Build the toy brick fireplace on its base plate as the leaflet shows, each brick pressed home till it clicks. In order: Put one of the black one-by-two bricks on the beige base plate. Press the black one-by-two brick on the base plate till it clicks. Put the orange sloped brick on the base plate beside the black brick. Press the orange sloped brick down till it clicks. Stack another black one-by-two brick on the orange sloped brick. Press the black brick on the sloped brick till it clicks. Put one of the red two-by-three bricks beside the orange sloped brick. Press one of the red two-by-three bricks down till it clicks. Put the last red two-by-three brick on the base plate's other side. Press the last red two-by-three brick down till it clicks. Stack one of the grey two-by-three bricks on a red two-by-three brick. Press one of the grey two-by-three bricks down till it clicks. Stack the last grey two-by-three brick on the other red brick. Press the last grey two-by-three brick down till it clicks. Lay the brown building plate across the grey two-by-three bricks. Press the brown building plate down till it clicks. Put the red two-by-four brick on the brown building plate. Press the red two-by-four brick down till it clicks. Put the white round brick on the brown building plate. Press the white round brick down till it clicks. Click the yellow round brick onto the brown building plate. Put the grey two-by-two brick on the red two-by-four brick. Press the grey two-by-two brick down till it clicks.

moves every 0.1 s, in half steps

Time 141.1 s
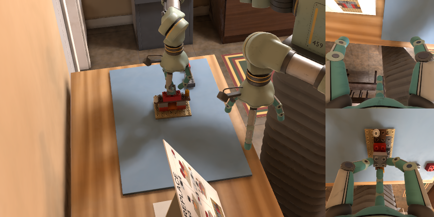C542 R499739542500600500541500591028t500476647i521513647m485509644e508677612 L549705461500600500431500572142t500582647i571459647m429459647e611656427

hold
R504498500501496502500
R504498500503494501500
R504500500
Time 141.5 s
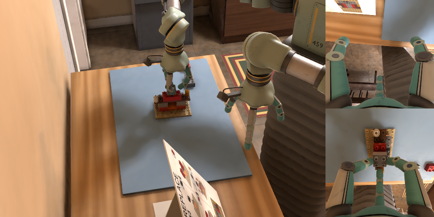C542 R499739542499600500540500592028t500475647i521513647m485509644e508677612 L549705461500600500431500572142t500582647i571459647m429459647e611656427

R502502499501496502500
R502504499
R503506501
R504504500
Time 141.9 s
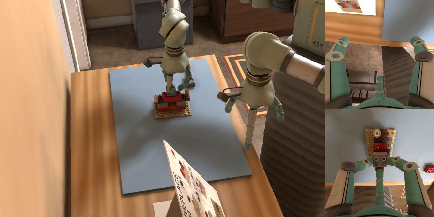C542 R499740542499600501538500592028t500475647i521513647m485509644e508677612 L549705461500600500431500572142t500582647i571459647m429459647e611656427

R504504500
R504504500
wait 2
R504496500
R504492500
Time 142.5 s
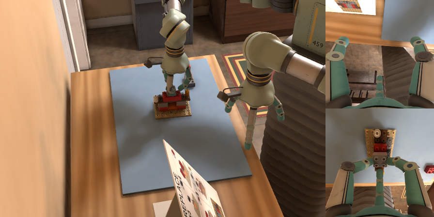C542 R499740542498600500538500592028t500476646i522513646m485509644e508677612 L549705461500600500431500572142t500582647i571459647m429459647e611656427

R504492500500504500500
R504494500498506501500
R504500500499506503500
R505504501
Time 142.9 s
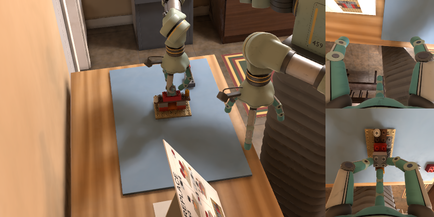C542 R499740542498600500541501591028t500475647i522513646m485509644e508677612 L549705461500600500431500572142t500582647i571459647m429459647e611656427

R504504500
R503504501
hold
hold
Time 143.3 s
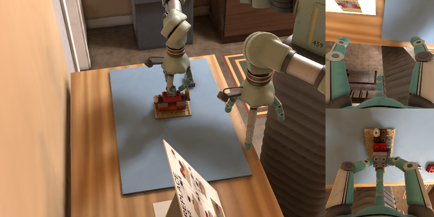C542 R499740542497600500541501591028t500476647i521513646m485509644e508677612 L549705461500600500431500572142t500582647i571459647m429459647e611656427

R503502501
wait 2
Rt500503499i498496499
R503504501t500499500i500500501
Rt500498500i501501500m499501500
R503500501t500497500i502501500m497502500
